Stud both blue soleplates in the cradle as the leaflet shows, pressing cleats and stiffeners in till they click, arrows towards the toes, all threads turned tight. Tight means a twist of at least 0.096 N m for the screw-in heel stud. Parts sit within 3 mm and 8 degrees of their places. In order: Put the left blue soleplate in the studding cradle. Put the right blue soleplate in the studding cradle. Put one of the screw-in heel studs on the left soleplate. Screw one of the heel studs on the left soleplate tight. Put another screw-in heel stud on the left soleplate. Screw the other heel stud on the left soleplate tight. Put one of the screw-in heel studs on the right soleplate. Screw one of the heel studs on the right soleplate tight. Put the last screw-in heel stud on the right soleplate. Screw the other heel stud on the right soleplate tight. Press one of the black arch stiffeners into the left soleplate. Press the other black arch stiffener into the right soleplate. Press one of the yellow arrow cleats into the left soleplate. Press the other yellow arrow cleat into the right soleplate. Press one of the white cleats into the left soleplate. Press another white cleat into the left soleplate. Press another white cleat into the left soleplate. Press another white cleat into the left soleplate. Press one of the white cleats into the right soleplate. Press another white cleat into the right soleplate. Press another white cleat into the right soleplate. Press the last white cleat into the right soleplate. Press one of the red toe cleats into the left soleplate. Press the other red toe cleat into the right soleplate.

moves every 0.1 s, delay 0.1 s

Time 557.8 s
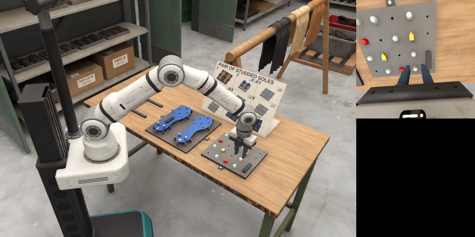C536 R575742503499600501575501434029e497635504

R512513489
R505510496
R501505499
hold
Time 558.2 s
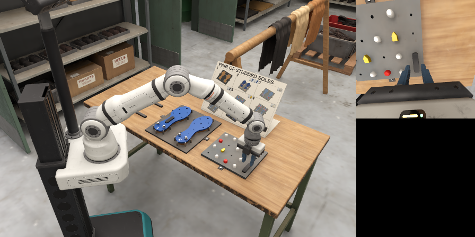C536 R579747499500600501575501434029e499640503

hold
hold
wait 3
R500506500499499500500
R500512500
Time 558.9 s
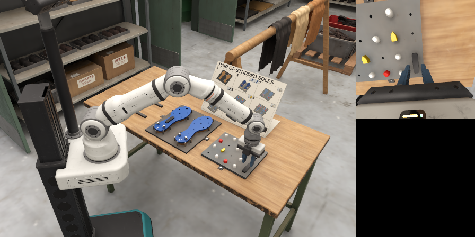C536 R579748499500600500576500435029e500640503

R500516500
R500514500
R499511500
R500508500
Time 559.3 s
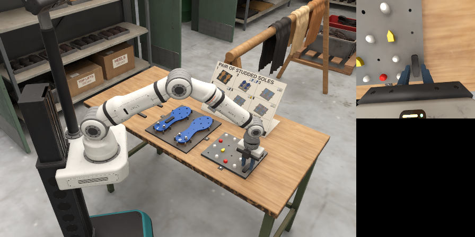C536 R579754499500600500576500435029e501643503

hold
R500501500
hold
R499500500500500500471
hold
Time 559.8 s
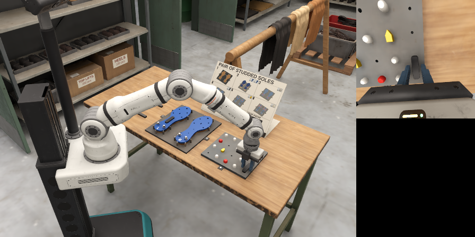C536 R579755499500600500576500435029e502644503

R500499500
hold
hold
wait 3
R500496500
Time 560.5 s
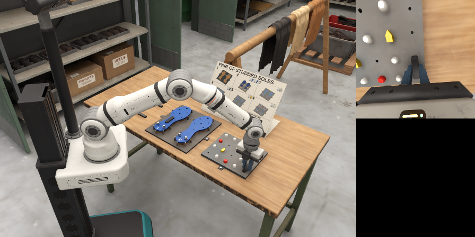C536 R579755499500600500576500435017e502644503

R500490500
R499481500
R498473501
R492466508
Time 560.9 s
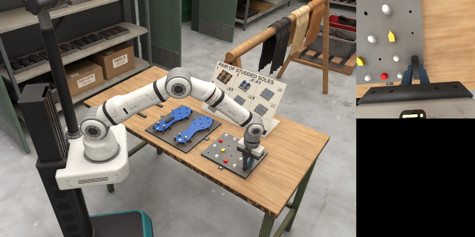C536 R579750499500600500576500435017e501642503

R483463517
R470472530
R459484540
R454494546
